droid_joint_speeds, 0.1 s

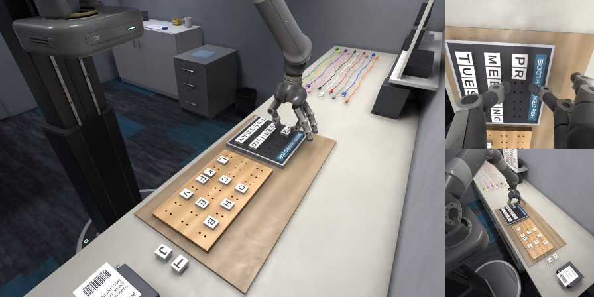R joints -41 75 -13 71 10 42 19, 600 349 857, 0 0 -100, 99 -16 0, 36, tips 0 -31 176, 30 105 171, 0 28 178, -30 106 171. Torso joints 978. Camera 755 -492 1373, -36 71 -60, 90 44 -2

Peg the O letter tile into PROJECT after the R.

[0.37, -0.40, 0.12, 0.78, 0.09, -0.47, -0.32, 0.76, 0.000, 0.000, 0.000, 0.000, 0.034, -0.031, 0.000, 0.000, 0.000, 0.000, 0.026, -0.021, 0.000]
